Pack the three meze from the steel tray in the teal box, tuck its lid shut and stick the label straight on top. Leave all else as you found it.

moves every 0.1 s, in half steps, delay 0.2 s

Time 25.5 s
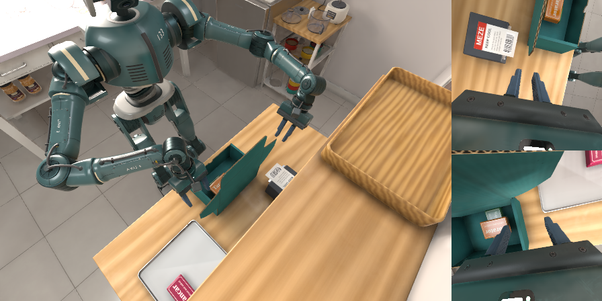C558 R479680315525594476431500428070e394636316 L554670372469590469428500570023e537629456

R463510397490500490500e447492500
R473514396490500490500
R479516394490500490500
R480518393490500490500
R481518394490502490500
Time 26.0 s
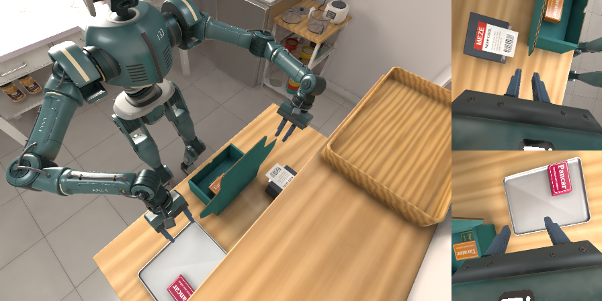C558 R469682287533589468431500428070e377635315 L554670372469590469428500570023e537629456

R481518398490502490500
R483516408491500491500
R488512431492500493500
R493508455496500495500
R498504478497500496500
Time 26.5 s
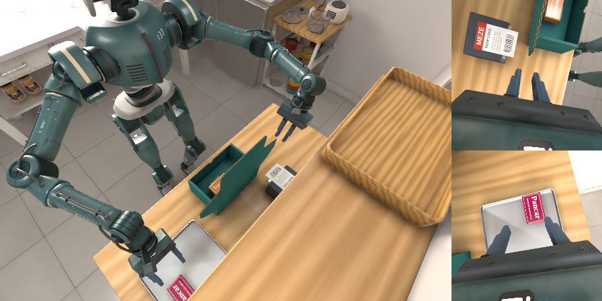C558 R465686262541583461431500428070e375637316 L554670372469590469428500570023e537629456

hold
hold
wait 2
R500500500
R504506497
R508520493
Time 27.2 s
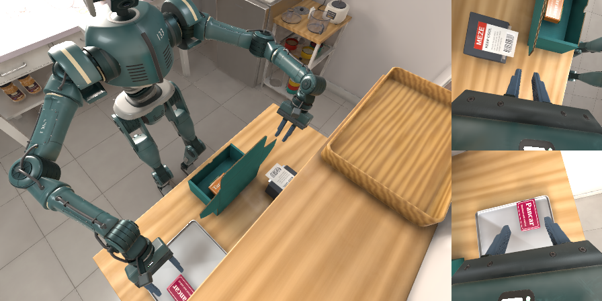C558 R464687256543581459431500428070e375638316 L554670372469590469428500570023e537629456

R515538485
R520556477499500502500e546516500
R525564475
R524560477
R517548482500500500496
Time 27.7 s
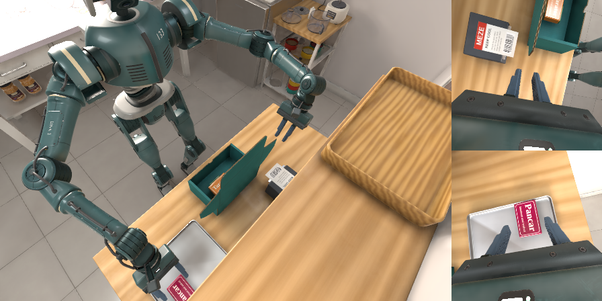C558 R468697252542581459431500428070e381641317 L554670372469590469428500570023e537629456

R510530490
R506516494500500500496
hold
hold
hold
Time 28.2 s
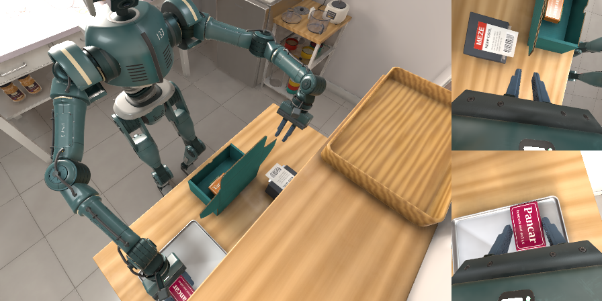C558 R471706249542581459431500428062e392645319 L554670372469590469428500570023e537629456

R500500500500500500496
hold
R500500500500500500496
hold
hold
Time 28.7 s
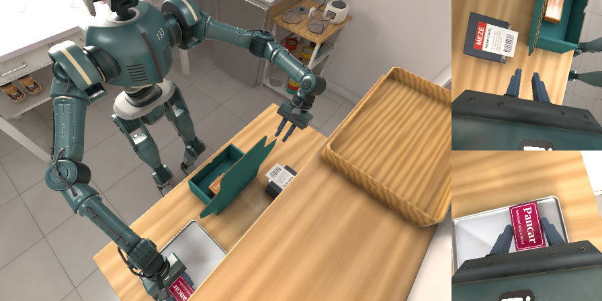C558 R471706249542581459431500428058e392645319 L554670372469590469428500570023e537629456

R500500500500500500496
hold
R500500500500500500506
hold
R500500500500500500506
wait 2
R500486500
R501470503
R500450516
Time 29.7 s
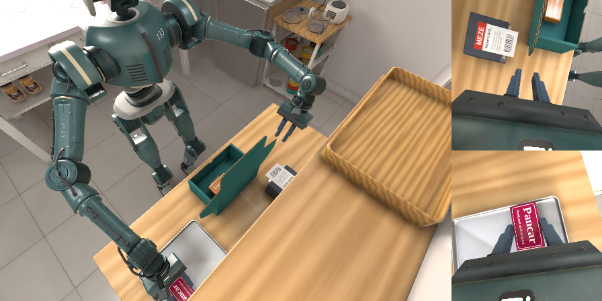C558 R471706249542581459431500428054e392645319 L554670372469590469428500570023e537629456

R498442536
R494446563
R495452587
R495460600e444480498
R493462606e454482500
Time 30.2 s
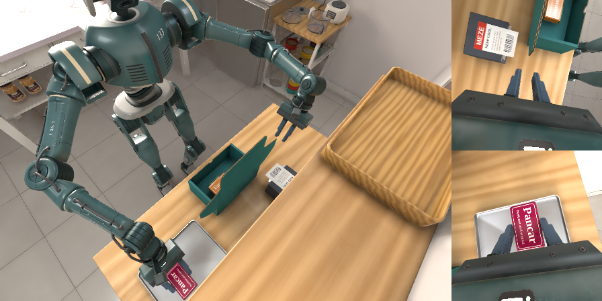C558 R470693259542581459431499428054e383641317 L554670372469590469428500570023e537629456

R494464609e461484501
R494464609
R498466606
R505468606
R519478605
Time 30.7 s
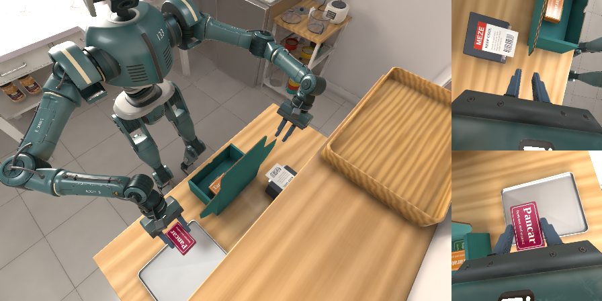C558 R468683287542581459431499428054e371636317 L554670372469590469428500570023e537629456

R537488603
R554496596
R564500591e585516499
R576502581e598512504
R585504573501500498500
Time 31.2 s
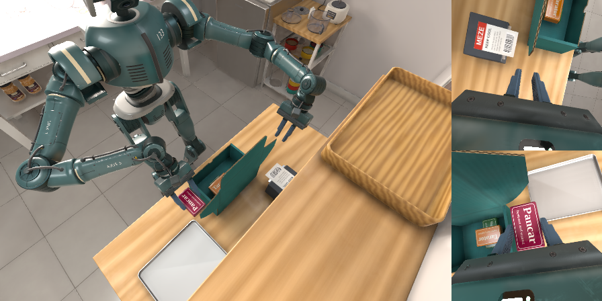C558 R475679312542581459431499428054e379639316 L554670372469590469428500570023e537629456

R589504563
R584504554
R564502540
R541502525
R520500513
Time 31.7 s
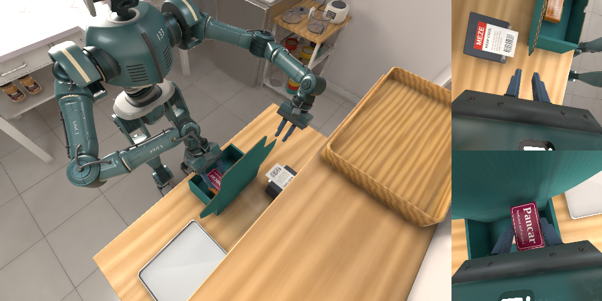C558 R497680331542581459431500428054e406643321 L554670372469590469428500570023e537629456

hold
hold
hold
R500512500500498500500
R500526500
R500546500e495514504
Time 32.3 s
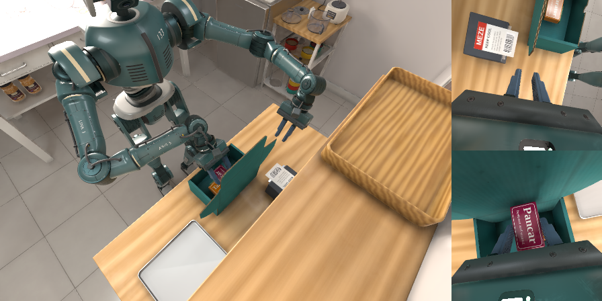C558 R503680335542581459431500428054e412644324 L554670372469590469428500570023e537629456

R500558500e494520506
R500558500e494522506
R499548502
R500530500
R500516500500500500510
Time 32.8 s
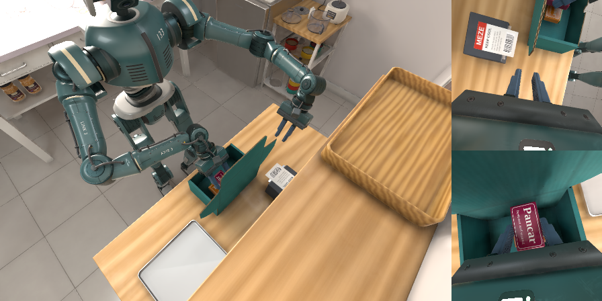C558 R503692335543581460431500427054e411648325 L554670372469590469428500570023e537629456

hold
hold
R500500500
hold
hold
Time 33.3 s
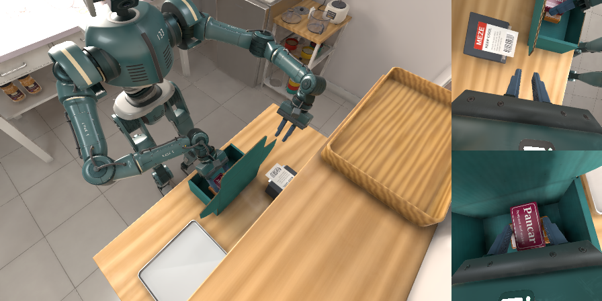C558 R503697335543581460431500427064e411651326 L554670372469590469428500570023e537629456

R500484500 L497500501502498501500
R498464499500498500500
R494444494500494500500 L498498503500498500500
R486434488501488503460 L498498503500496500500
R477442476500474504460
R463460463499460506460
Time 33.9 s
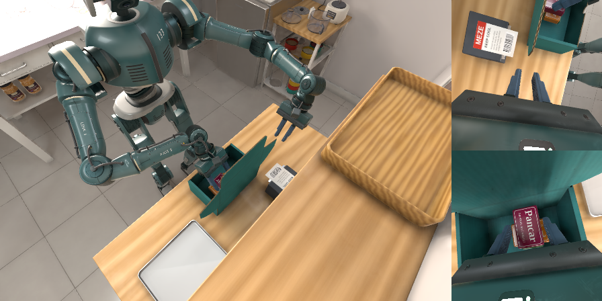C558 R502690335544581461433500426064e410648324 L553670372469590469428499569023e537629456

R452474455501450507468
R445482451501446507500e406462475
R443484450501444507500
R443486450501444507500
R447486447501444507500
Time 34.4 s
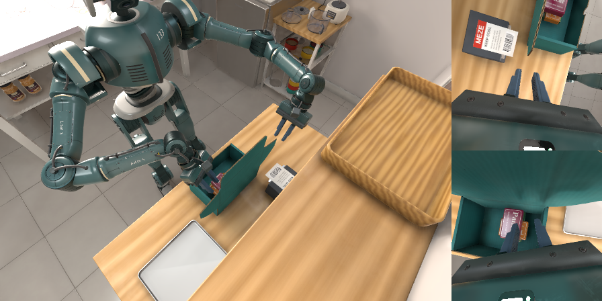C558 R492679325551583478465497406028e392638316 L553669373469590468427499568023e537629457

R448486446500442509500
R454484442500442509500
R461486439500444509500
R474486435500444509500
R487486433500442509500
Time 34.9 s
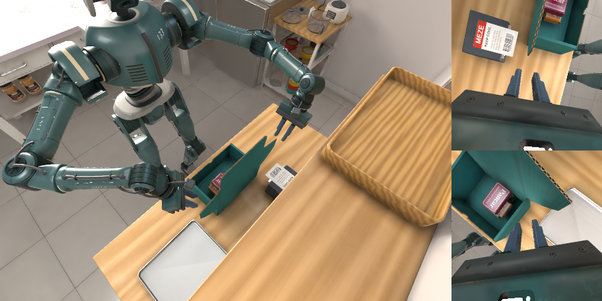C558 R478675310549587506517497402023e376632315 L553669373469590468427499568023e537629457

R504486436501444507500
R515486440501450507500
R517488457499462506500
R513492473498476503500
R506498485497488501500
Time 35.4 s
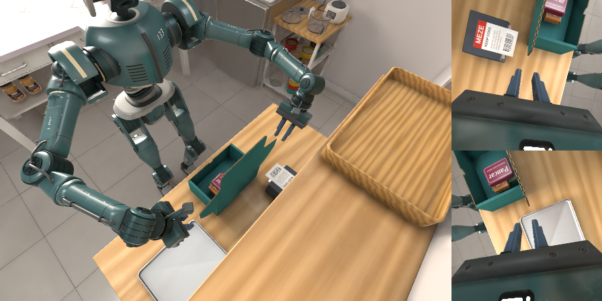C558 R476671292534590528563501422023e392630315 L553669373470590469427499568023e537629457

hold
hold
hold
R504502505 L497502494496500503500
R513504514 L492506486493500505500
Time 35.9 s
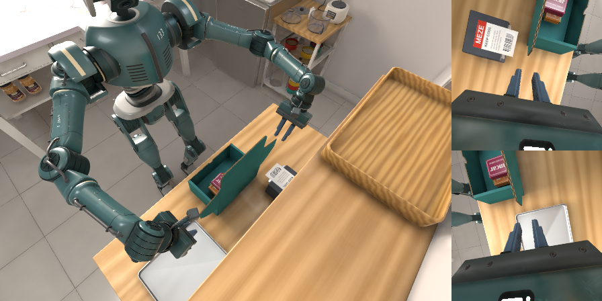C558 R477669289529590531572501430023e401627316 L553669373469590468427499568023e537629457

R522506526499500502500 L485510478489500512500
R531508535 L478510469484500516500
R536510538 L474512465480500519500
R537508537e519500504 L470510467481500517500
R527506529 L477506476485500515500
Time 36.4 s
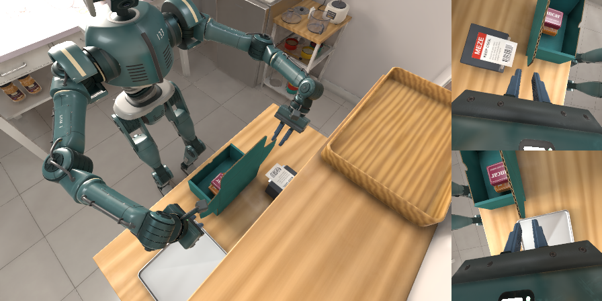C558 R483671295529591530572501430023e402629317 L549671367461583460427499568023e536632456

R517502519 L484502484491500509500
R509502509 L493502492495500504500
hold
L500500500
R498500499500500500486 L498500499500500500485
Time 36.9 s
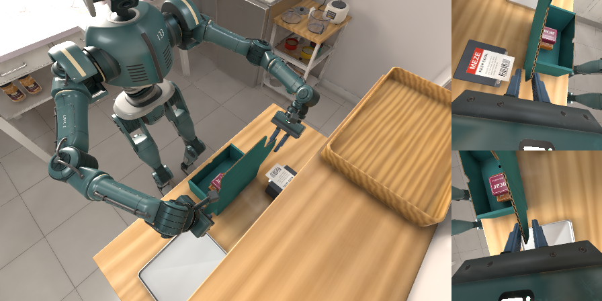C558 R488672301529591530572501430023e405629317 L545673362454574452427499568023e535638455

L500500500
hold
hold
hold
hold
